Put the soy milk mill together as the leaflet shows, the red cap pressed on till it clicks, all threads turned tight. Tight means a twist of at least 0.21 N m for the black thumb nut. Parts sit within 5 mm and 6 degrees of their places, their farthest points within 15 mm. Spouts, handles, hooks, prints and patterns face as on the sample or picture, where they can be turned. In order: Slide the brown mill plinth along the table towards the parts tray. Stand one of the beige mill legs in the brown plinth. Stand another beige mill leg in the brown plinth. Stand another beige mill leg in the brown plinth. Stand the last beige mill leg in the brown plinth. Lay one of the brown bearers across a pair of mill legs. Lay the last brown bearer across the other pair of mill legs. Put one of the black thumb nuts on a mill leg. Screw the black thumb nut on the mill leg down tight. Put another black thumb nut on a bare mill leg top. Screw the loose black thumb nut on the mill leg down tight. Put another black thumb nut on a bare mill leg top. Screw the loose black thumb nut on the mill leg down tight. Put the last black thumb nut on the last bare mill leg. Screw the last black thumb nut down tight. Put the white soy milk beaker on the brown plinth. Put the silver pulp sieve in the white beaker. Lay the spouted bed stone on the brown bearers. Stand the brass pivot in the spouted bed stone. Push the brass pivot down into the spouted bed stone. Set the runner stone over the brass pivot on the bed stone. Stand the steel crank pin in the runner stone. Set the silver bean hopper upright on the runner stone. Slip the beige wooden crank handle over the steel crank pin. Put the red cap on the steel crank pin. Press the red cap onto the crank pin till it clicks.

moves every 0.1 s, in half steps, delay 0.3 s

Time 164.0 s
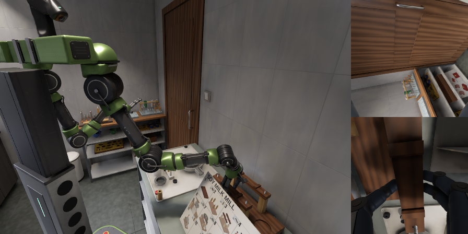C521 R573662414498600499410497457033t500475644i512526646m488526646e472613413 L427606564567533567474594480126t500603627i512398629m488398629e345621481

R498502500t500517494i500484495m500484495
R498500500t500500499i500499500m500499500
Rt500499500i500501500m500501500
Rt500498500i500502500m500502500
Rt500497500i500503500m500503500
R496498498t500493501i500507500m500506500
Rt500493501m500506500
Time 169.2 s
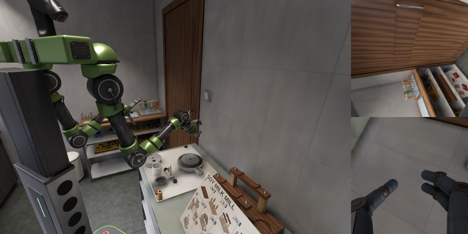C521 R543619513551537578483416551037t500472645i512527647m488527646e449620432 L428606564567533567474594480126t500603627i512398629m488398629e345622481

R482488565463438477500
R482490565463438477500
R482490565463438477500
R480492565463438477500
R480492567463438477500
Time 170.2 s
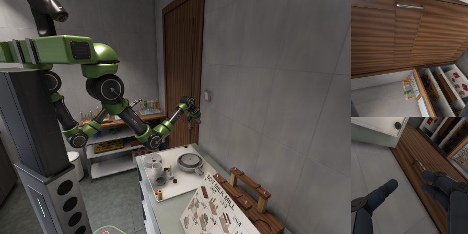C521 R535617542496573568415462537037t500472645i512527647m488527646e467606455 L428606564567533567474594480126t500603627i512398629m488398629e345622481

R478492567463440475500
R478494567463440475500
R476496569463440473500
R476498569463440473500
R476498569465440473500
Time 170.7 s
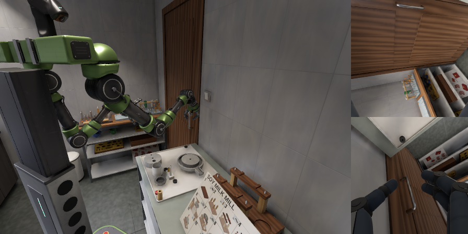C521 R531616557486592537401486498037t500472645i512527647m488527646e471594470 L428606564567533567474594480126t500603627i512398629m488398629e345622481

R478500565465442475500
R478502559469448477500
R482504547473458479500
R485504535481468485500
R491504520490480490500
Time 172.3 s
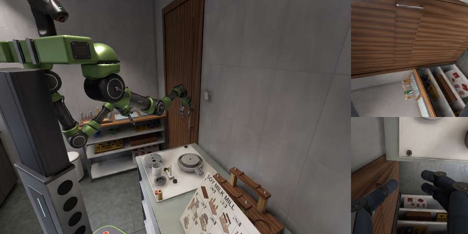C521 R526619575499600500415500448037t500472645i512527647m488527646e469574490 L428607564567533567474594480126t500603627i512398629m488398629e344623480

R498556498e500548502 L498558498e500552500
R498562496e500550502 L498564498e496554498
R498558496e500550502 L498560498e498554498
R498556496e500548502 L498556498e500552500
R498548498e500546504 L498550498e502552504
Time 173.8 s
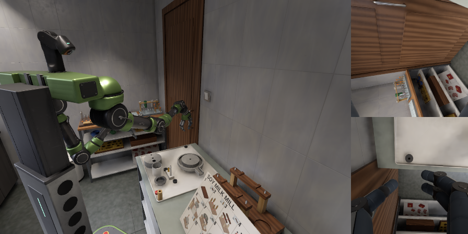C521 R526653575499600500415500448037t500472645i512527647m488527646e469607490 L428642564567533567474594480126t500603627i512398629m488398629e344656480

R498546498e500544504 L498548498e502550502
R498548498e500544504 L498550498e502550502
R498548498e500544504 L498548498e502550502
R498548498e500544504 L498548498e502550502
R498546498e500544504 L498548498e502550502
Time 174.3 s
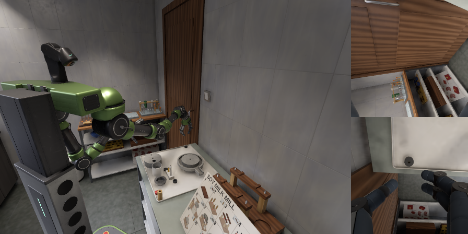C521 R525663575499600500415500448037t500472645i512527647m488527646e469618490 L428652564567533567474594480126t500603627i512398629m488398629e344666480

R498546498e500546504 L498548498e502550502
R498548498e500546502 L498548498e502550502
R498548498e500546502 L498548498e502550504
R498548498e500546502 L498548498e502550504
R498544498e500546504 L500546498e504550504
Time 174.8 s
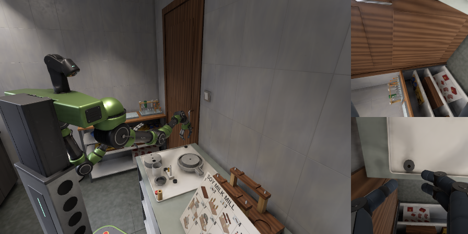C521 R525675575499600500415500448037t500472645i512527647m488527646e469629490 L428664564567533567474594480126t500603627i512398629m488398629e344677480

R498538498e502544504 L500538498e508550508
R498526498e502534504 L500528498e508538508
R500516498e502518504 L498516500e506524506
hold
hold
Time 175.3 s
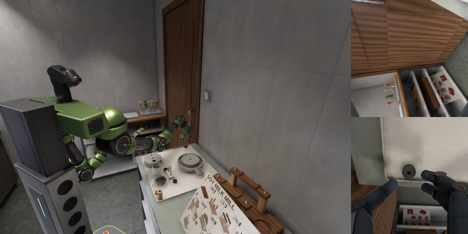C521 R525685575499600500415500448037t500472645i512527647m488527646e469640490 L428673564567533567474594480126t500603627i512398629m488398629e345688481

R498498496 L498500498
hold
hold
R498500498
R498504498
R498514498500500498500
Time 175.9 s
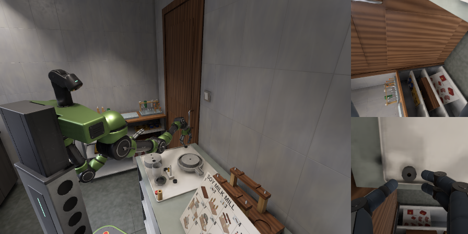C521 R526685575499600500415500448037t500472645i512527647m488527646e469641490 L428674564567533567474594480126t500603627i512398629m488398629e345689481

R500524498
R500534498
R500536498
R498532496
R498522496
hold
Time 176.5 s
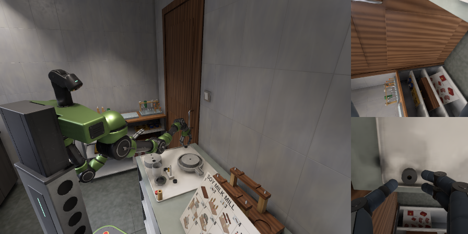C521 R526691575500600500415500448037t500472645i512527647m488527646e469641490 L428674564567533567474594480126t500603627i512398629m488398629e345689481

hold
hold
Rt500505500i500495500m500495500
hold
Rt500505500i500495500
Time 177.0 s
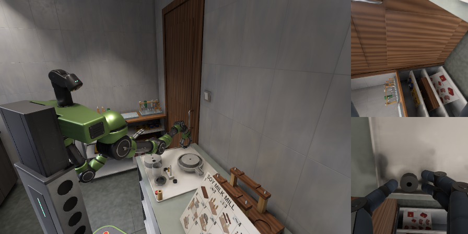C521 R526694575500600500415500448037t500472645i512527647m488527646e469642489 L428674564567533567474594480126t500603627i512398629m488398629e345689481

Rt500505500i500495500m500495500
Rt500505500i500495500m500495500
Ri500495500
Rt500513495i500490497m500491497
Rt500525487i500481492m500481492
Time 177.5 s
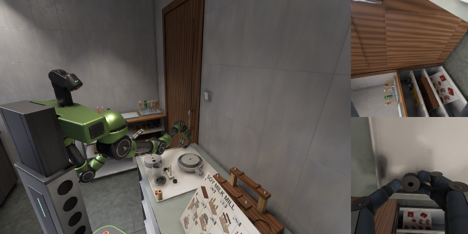C521 R526694575500600500415500448023t500479646i512520647m488520647e469642489 L428674564567533567474594480126t500603627i512398629m488398629e345689481

Rt500529484i500477490m500477490
Rt500525487i500479491m500478491
Rt500519492i500482493m500480492
Rt500518493i500483493
Ri500482493
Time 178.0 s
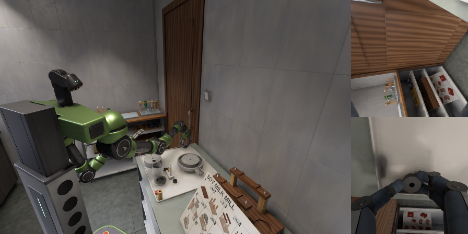C521 R526694575500600500415500448019t500483643i512518646m488520646e469642489 L428674564567533567474594480126t500603627i512398629m488398629e345689481

Rt500519492i500483493
R498494498 L498494498
R498482498e502476504 L498484498e502484502
R498464498e502458504 L500466498e502466502
R498446498e502442504 L500448498e502450502
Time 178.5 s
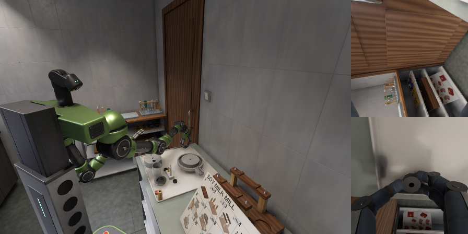C521 R526694575500600500415500448019t500482644i512518646m488519646e469642489 L428674564567533567474594480126t500603627i512398629m488398629e345689481

R498434498e502438504 L498434498e506444506
R498434498e502440504 L498434498e506444506
R498438498e502440504 L498440500e504446506
R498446498e502442502 L500448500e502446502
R498446498e502442502 L498448498e500446502
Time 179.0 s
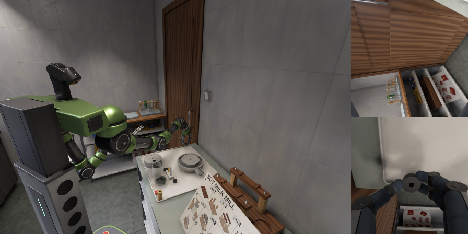C521 R526683575500600500415500448019t500482644i512518646m488519646e469633489 L428663564567533567474594480126t500603627i512398629m488398629e345680481

R498450496e502442502 L498450498e500448500
R498458496e500444502 L498460498e496450496
L498476498e496466496
hold
hold
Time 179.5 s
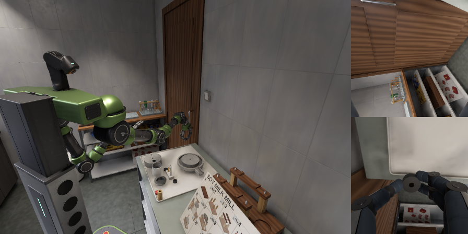C521 R526672575500600500415500448019t500482644i512518646m488519646e469622489 L428652564567533567474594480126t500603627i512398629m488398629e345669481

hold
hold
hold
R500482494
R504468488500502500500
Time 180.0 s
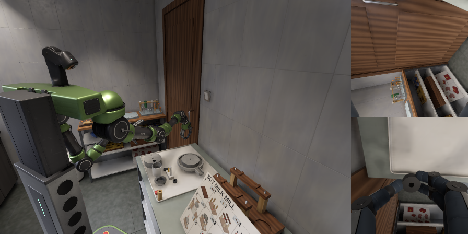C521 R526671575500600500415500448019t500482644i512518646m488519646e469620489 L428652564567533567474594480126t500603627i512398629m488398629e345667481

R513450472500506500500
R522440451500510500500t500518493
R535438425500516500500
R547440404500522500500
R554448390498526500500t500522490i500482492m500479491
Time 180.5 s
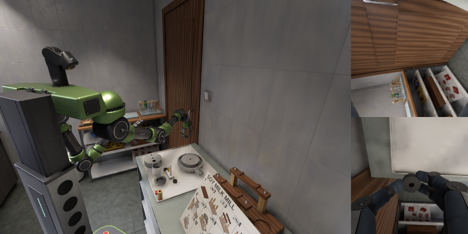C521 R528665571500600500413500450019t500482644i512518646m488519646e470622487 L428651564567533567474594480126t500603627i512398629m488398629e345667481

R558454386498526500500t500524489i500480492m500477490
R558462382498526500500t500527487i500477491m500475489
R560464382500528500500i500477490
R560470380498528500500
R560472380498528500500t500526487i500478490
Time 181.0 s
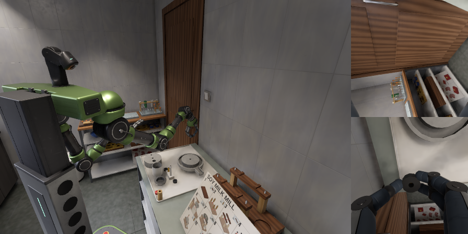C521 R539654549500600500406501466019t500482644i512517646m488519646e474630478 L428651564567533567474594480126t500603627i512398629m488398629e345667481

R560476380498528500500t500523490i500481492m500478491
R560476380500528500500t500520491i500483493m500480492
R560478380500528500500t500517493i500486494m500482493
R560480380500528500500
R560482380498528500500i500485494
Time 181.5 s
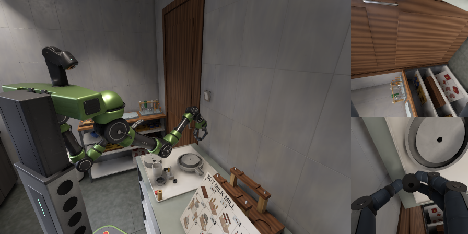C521 R552648523500600500401500487019t500482644i512517646m488519646e481634468 L428651564567533567474594480126t500603627i512398629m488398629e345667481

R560484380498528500500
R560484380498528500500t500519492i500484494m500481492
R560484380500528500500
R560484380500528500500
R560486378500528500500
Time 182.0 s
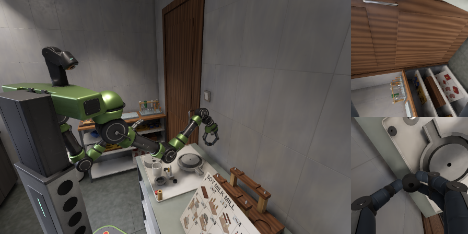C521 R567645495500600500400500510019t500482644i512518646m488519646e488635457 L428651564567533567474594480126t500603627i512398629m488398629e345667481

R560488378498528500500
R560490378498528500500
R558490380498528500500
R558490380500528500500
R560490380500528498500
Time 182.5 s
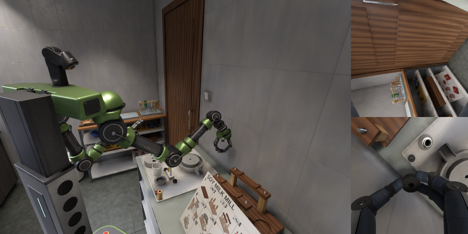C521 R579643472499600500404499528019t500482644i512518646m488519646e496633447 L428651564567533567474594480126t500603627i512398629m488398629e345667481

R560492378500528498500
R560494380500528498500
R560494380500528500500
R560494380498528500500
R560496378498528500500t500520492i500483494m500480492
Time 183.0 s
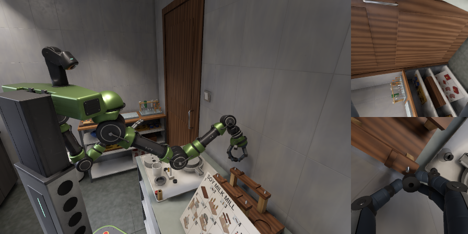C521 R593642446499600500412499548019t500482644i512518646m488519646e505628436 L428651564567533567474594480126t500603627i512398629m488398629e345667481

R558498378498528498500
R558500380500526498500t500523490i500480492m500477490
R554502390500524498500t500526488i500479491m500475489
R547504402500522498500t500526487i500478490
R533506427500518498500t500526488
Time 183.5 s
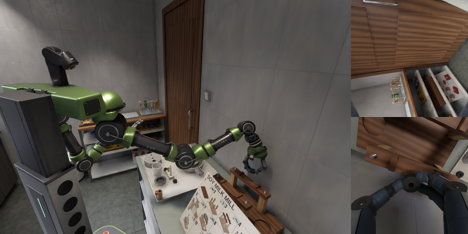C521 R606642420499600500424499565019t500482644i512517646m488519646e513617424 L428651564567533567474594480126t500603627i512398629m488398629e345667481

R522508449500512498500t500525488i500479491
R511506474
Rt500520492i500483493m500480491
Rt500517494i500486495m500482493
hold
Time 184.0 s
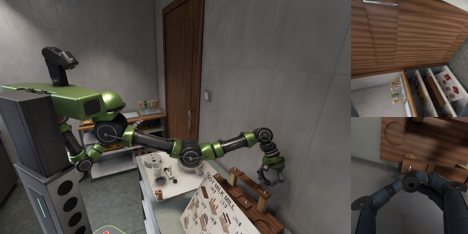C521 R614644405499600500432499573019t500482644i512517646m488519646e518606417 L428651564567533567474594480126t500603627i512398629m488398629e345667481

hold
hold
hold
R494496500t500517493i500487495m500484493
hold
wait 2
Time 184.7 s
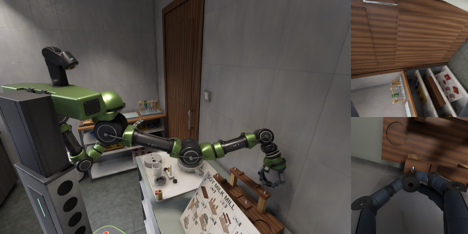C521 R614644405499600500432499574019t500481645i512517646m488519646e518606417 L428651564567533567474594480126t500603627i512398629m488398629e345667481

R494510500500502502500
R494524502502502504500
R492538502t500518493i500486495m500483494
R494540500
R494534500
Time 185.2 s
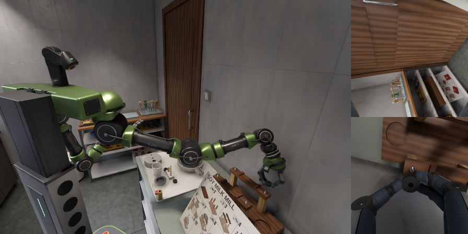C521 R614646405498600500433499574019t500481645i512517646m488519646e518607417 L428651564567533567474594480126t500603627i512398629m488398629e345667481

R496524500
R496518500
R496516498
R496516498
R496522498t500520492i500485494m500481493
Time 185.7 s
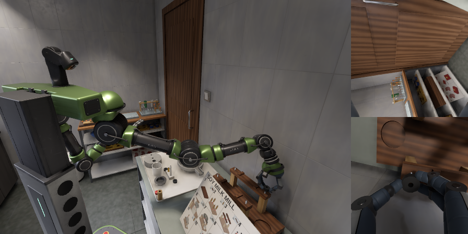C521 R614652405497600501433498574019t500481645i512517646m488519646e517609417 L428651564567533567474594480126t500603627i512398629m488398629e345667481

R496522498t500523490i500483493m500479491
R496522498t500526488i500481492m500477490
Rt500527487m500476490
Rt500529485i500480492m500475489
Rt500530484i500479492
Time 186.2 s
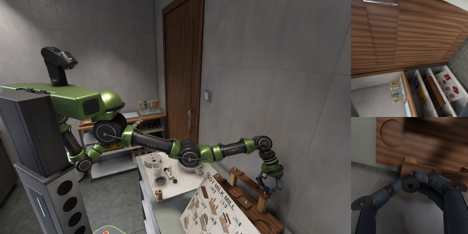C521 R614653405498600501433498574019t500481645i512516645m488518645e517608417 L427651564567533567474594480126t500603627i512398629m488398629e345666481

R496518500m500474488
R496506500t500530484m500472487
R496494500t500531483i500479492m500470486
R496482498i500479491
R496468498
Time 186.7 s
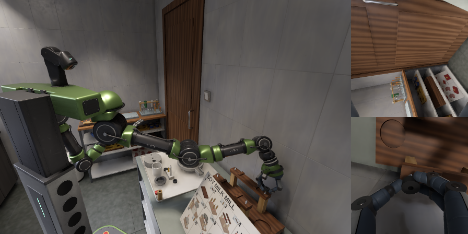C521 R614654405498600501433498574017t500482644i512515644m488519645e517608417 L427651564567533567474594480126t500603627i512398629m488398629e345666481

R496456498t500529485i500480492m500472487
R494452500t500524489i500485494m500476490
R494458500t500520492i500488496m500479492
R496466500
R498478498t500520492
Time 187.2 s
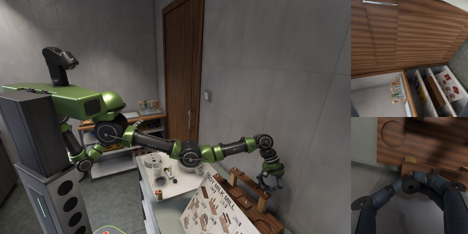C521 R614649405497600501433498574017t500482644i512515645m488519645e518607417 L428651564567533567474594480126t500603627i512398629m488398629e345667481

hold
Rt500519492i500489496m500480492
Rm500481492
Rt500518493i500490497
R496498500500498500500m500481493
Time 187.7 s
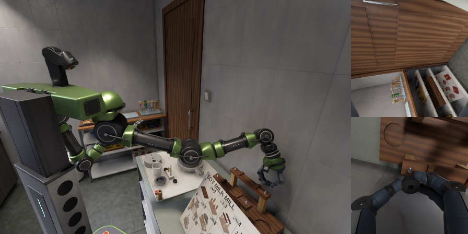C521 R614644405497600501433498574018t500482644i512515645m488519646e518606417 L428651564567533567474594480126t500603627i512398629m488398629e345667481

R496498500502496500500
R496498498504490498500
R496496496506484496500t500517493i500490496m500482493
R496496496508476496500i500491496
R496496496510470494500t500516494
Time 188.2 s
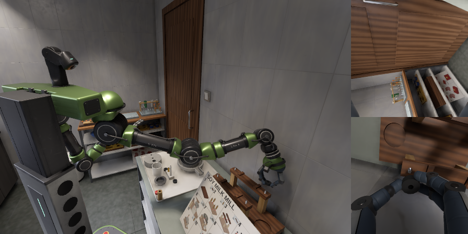C521 R613644405497600502431497573018t500482645i512515646m488519646e518606417 L428651564567533567474594480126t500603627i512398629m488398629e345667481

R496498496510466494500i500491497
R496498496510466492500
R496498496510470494500t500518493
R496498496508478496500
R496498498506484498500
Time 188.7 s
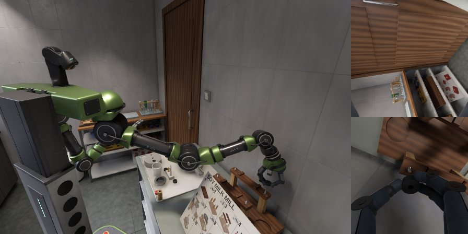C521 R613644405501600508416496554018t500482645i512515646m488519646e515613413 L428651564567533567474594480126t500603627i512398629m488398629e345667481

hold
Rt500517494
hold
hold
R496510498498500500500
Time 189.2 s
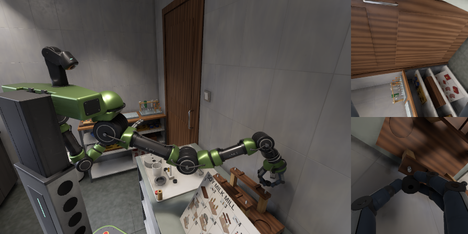C521 R613644405501599512411496546018t500482645i512515646m488519646e514614411 L428651564567533567474594480126t500603627i512398629m488398629e345667481

R496524498496500500500t500515494i500492497m500483494
R496538500494500502500i500493497m500484494
R498540500t500514495i500493498
R496534500
R496524500
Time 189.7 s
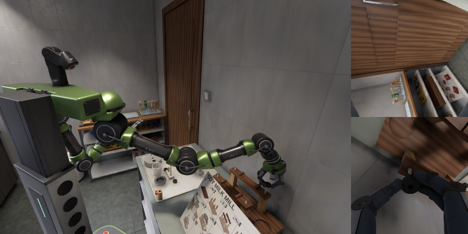C521 R613649404501600509411496546018t500482645i512515646m488519646e514616412 L428651564567533567474594480126t500603627i512398629m488398629e345667481

R496518500
R496516500
R496516498i500494498m500485495
R496516498t500513495
R498510498
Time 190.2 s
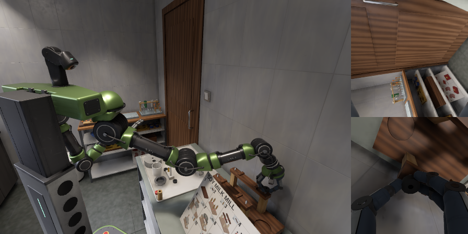C521 R613654405500600509411496546019t500482645i512516646m488519646e513617412 L428651564567533567474594480126t500603627i512398629m488398629e345667481

hold
hold
hold
hold
Rt500514495i500493498m500484494
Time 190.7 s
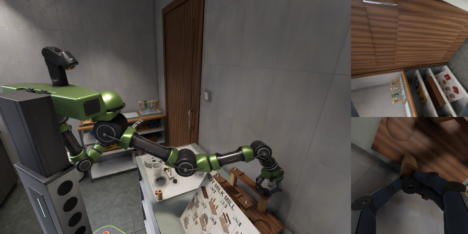C521 R613656405500600509411496546019t500481645i512516646m488520646e513618412 L428651564567533567474594480126t500603627i512398629m488398629e345667481

Rt500507498i500496499m500492498
Rt500499500i500499500m500499500
Rt500498500i500501500m500501500
Rt500497500i500503500m500503500
R498500500t500497500i500504500m500504500
Rt500497500i500504500
hold
Rt500498500i500504500m500500499
Rt500498500m500499500
Ri500503500m500500501
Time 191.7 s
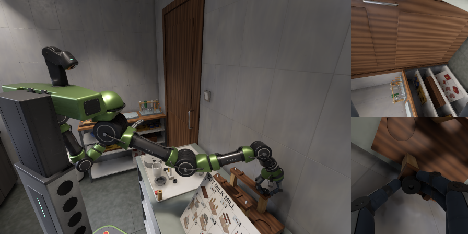C521 R613657405500600509411496546029t500477645i512521646m488524646e513618412 L428651564567533567474594480126t500603627i512398629m488398629e345667481

Rm500501501
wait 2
R496492502490500500500t500504500i500496500m500495500
R496488506482506501500
R496488508482536501500t500504500i500496500m500495500
R496494504490572500500t500504499i500497499m500496499
R496496500496600500500t500514495i500490497m500489496
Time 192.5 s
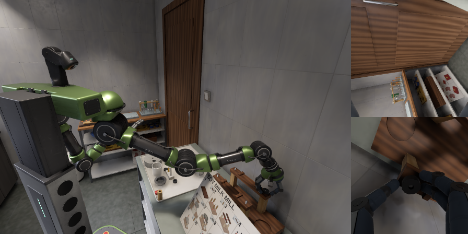C521 R613656405500600506411497546029t500476645i512523646m488523647e513618414 L428651564567533567474594480126t500603627i512398629m488398629e345667481

R496498498498604500500t500522490i500483494m500483493
R494496498498580500500t500521491m500484494
R494496498500546500500t500514494i500488496m500489496
Rt500504499i500496499m500496499
R496494498500500500500t500498500i500501500m500501500
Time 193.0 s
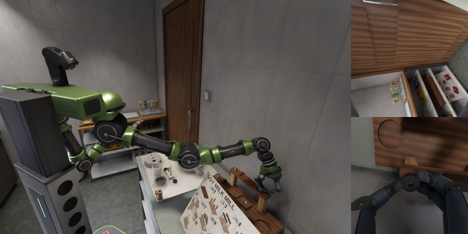C521 R613656405500600500450500586019t500482644i512519646m488518646e518606419 L428651564567533567474594480126t500603627i512398629m488398629e345667481

R496494500500464500500t500497500i500503500m500503500
R496494500500426500500t500497500i500504500m500504500
R496496500500394498500t500498500
R496498500500380498500t500500501i500499500m500501500
R496498498500402498500t500501500i500499500m500499500
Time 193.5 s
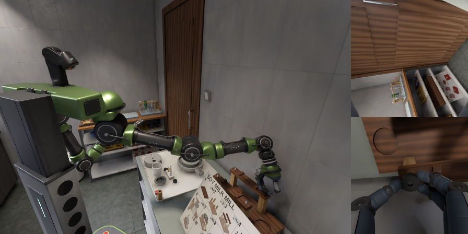C521 R613656405499600500446499584025t500479644i512521646m488520646e517608418 L428651564567533567474594480126t500603627i512398629m488398629e345667481

R498496498500438498500
Rm500499500
R498498500500492500500m500501500
R496498498500498500500m500501500
R496498498t500499501i500500501m500500501
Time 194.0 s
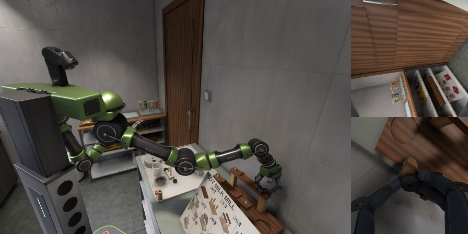C521 R613655406500600500407500538025t500478644i512521646m488521646e512620414 L428651564567533567474594480126t500603627i512398629m488398629e345667481

Rt500502500i500498500m500497500
Rt500515495i500488497m500488497
Rt500528486i500478491m500478491
R498498500500502500500t500527486i500479491m500478491
R496496498500530500500t500523489i500480492m500480492
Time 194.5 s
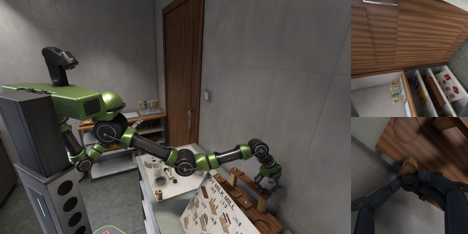C521 R613655405500600500407500537024t500479645i512521646m488520646e512620414 L428651564567533567474594480126t500603627i512398629m488398629e345667481

R496496498500572500500t500520492i500482494m500481493
R496496498500608500500t500519492i500483494m500482493
R498498500500624498500
R498498498498602498500t500518492i500485494m500484494
R496498498498564498500t500516494i500487495m500486495
